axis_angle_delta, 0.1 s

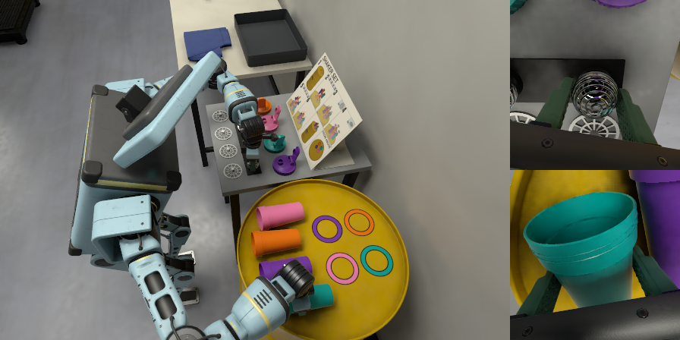R 487 -458 40, 14 -1 -99, 7 100 0, 74. L 461 94 35, 0 -1 -100, -21 -98 1, 49. Base. Camera 289 -697 1078, 13 58 -80, 98 -21 1

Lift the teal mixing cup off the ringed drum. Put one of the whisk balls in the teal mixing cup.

right rotation: 0.99 0.08 -0.12 0.1; gripper: 6.4
left position: 0.0 0.0 0.1; gripper: 1.1
base: 0.0 0.0 0.0
